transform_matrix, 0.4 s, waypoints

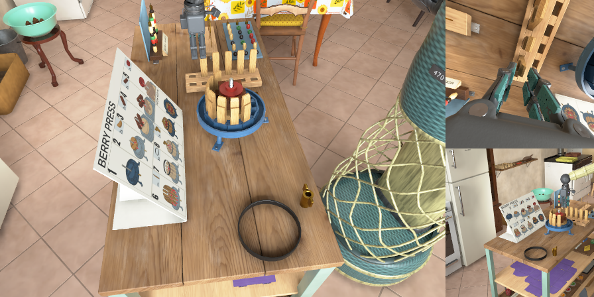R 697 -509 129, 0 -1 -100, 21 98 -1, 25. Base. Camera 909 414 726, -19 -61 -77, -95 32 -1
matrix: -0.978 0.210 -0.002 0.697 0.210 0.978 -0.005 -0.509 0.001 -0.005 -1.000 0.129; gripper: 0.025
base: 0.000 0.000 0.000

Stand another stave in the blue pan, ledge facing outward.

matrix: -0.978 0.210 -0.006 0.697 0.210 0.978 0.004 -0.508 0.007 0.002 -1.000 0.117
